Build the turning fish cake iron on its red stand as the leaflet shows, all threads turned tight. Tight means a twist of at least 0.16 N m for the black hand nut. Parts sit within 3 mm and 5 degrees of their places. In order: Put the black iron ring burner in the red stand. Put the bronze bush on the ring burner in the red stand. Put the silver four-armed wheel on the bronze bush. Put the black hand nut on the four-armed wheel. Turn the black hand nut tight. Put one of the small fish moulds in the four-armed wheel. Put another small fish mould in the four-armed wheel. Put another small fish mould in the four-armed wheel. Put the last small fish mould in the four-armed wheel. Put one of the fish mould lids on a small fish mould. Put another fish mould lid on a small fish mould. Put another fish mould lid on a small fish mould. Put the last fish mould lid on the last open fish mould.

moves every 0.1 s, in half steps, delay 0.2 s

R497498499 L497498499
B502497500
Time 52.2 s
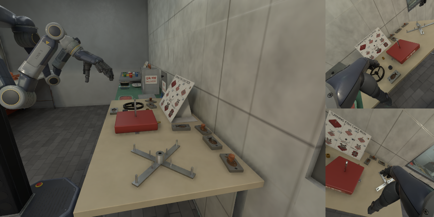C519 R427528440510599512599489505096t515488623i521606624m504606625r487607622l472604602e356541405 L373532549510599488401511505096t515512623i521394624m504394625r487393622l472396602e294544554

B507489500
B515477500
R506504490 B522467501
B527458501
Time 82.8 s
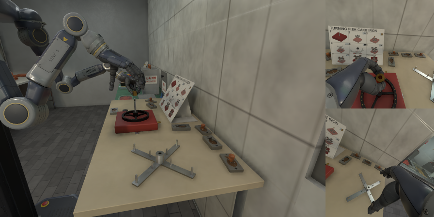C519 R468528398510599512599489505096t515488623i521606624m504606625r487607622l472604602e398541362 L458557492529577443411500455019t515470624i523438624m506435625r490457556l478458551e346547503

hold
hold
hold
Lt499483495
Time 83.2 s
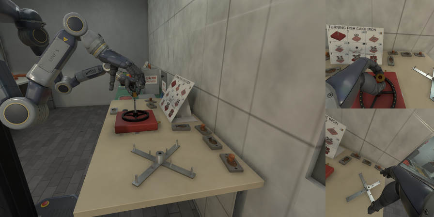C519 R468528398510599512599489505096t515488623i521606624m504606625r487607622l472604602e398541362 L458558492529577442410500456019t515470624i523438624m506435625r490457556l478458551e346548502

L498498501
hold
L498498501
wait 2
L498498497504500500500
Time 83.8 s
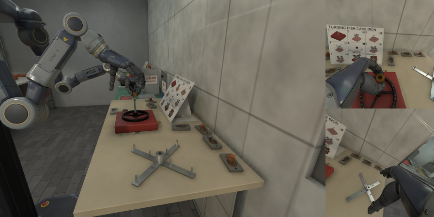C519 R468528398510599512599489505096t515488623i521606624m504606625r487607622l472604602e398541362 L458558492529577442410500456019t514470624i523438624m506435625r490457556l478458551e346548502

L499500494509500499500
hold
L498498497503500501500
hold
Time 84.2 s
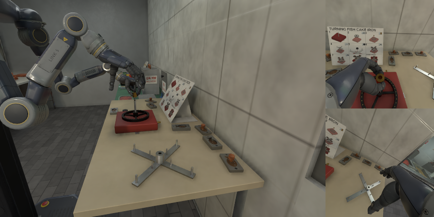C519 R468528398510599512599489505096t515488623i521606624m504606625r487607622l472604602e398541362 L458559492529579445410502456019t514470624i523438624m506435625r490457556l478458551e346548502

hold
hold
L497502499
L497504499
L497508499
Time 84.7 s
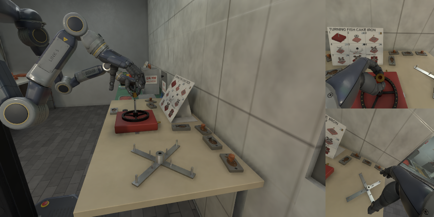C519 R468528398510599512599489505096t515488623i521606624m504606625r487607622l472604602e398541362 L458559492528579446410502456019t514470624i523438624m506435625r490457556l478458551e346548502

L497508499
L497508499
L499510498
L499510498
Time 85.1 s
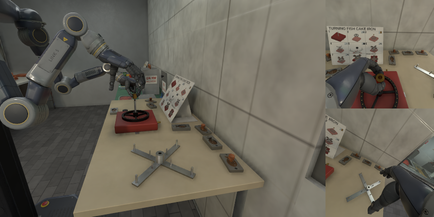C519 R468528398510599512599489505096t515488623i521606624m504606625r487607622l472604602e398541362 L458561492528579446410502456019t514470624i523438624m506435625r490457556l478458551e346548501

L496508498
L497508499
L497508499
Lt501482494i500505499
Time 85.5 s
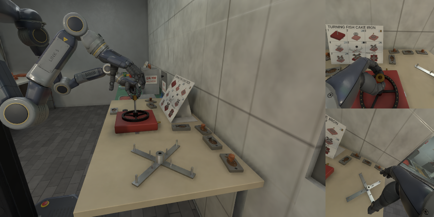C519 R468528398510599512599489505096t515488623i521606624m504606625r487607622l472604602e398541362 L458563492528579446410502456019t514470624i523438624m506435625r490457556l478458551e345549500

hold
hold
L497514499
L498532501503500501500
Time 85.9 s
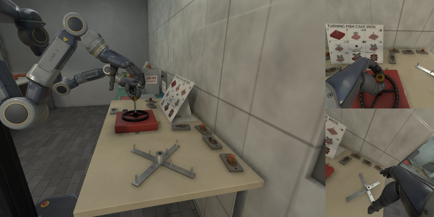C519 R468528398510599512599489505096t515488623i521606624m504606625r487607622l472604602e398541362 L458564492528579446410502456019t514470624i524438625m506435625r490457556l478458551e345549500

L500546500
L499554498
L497558499e490504492
L498556501
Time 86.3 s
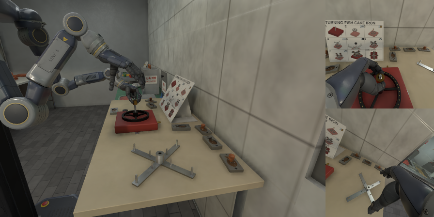C519 R468528398510599512599489505096t515488623i521606624m504606625r487607622l472604602e398541362 L458572492528580447410502456019t514470624i524438625m506435625r490457556l478458551e344550498

L498542501
L498526501
L498510501
hold
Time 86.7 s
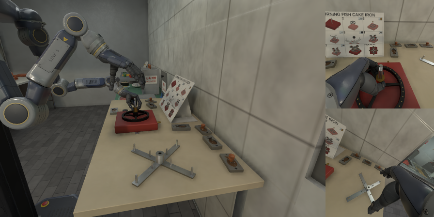C519 R468528398510599512599489505096t515488623i521606624m504606625r487607622l472604602e398541362 L458583492528580446410502456019t514470624i524438625m506435625r490457556l478458551e343550496

hold
L498502501499500498500t500487496i499503499m500509497
L498500501496500498500t500496499i500501500m500503499
L497500502493500497500t500501500i500499500m500499500
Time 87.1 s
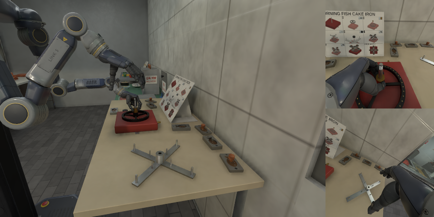C519 R468528398510599512599489505096t515488623i521606624m504606625r487607622l472604602e398541362 L458584492528580447410502456019t515470624i524438625m506435625r490457556l478458551e343550496

L498500501493500497500t500502500i500498500m500498500
Lt499503500i500497500m500497500
Lt499503500i500496500m500496500
Lt500509500i500490500m500492500r500502503l501502503
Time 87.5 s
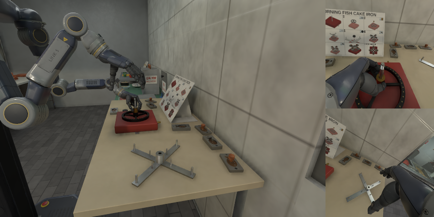C519 R468528398510599512599489505096t515488623i521606624m504606625r487607622l472604602e398541362 L458584492530577443410502456023t515473624i524436625m506433625r490457556l478458551e342551495

Li500491500m500493500r500501503l501503504
Lr500502506l500501503
Lt500502500i500497500r500501503l500501502
L497498499l500500502
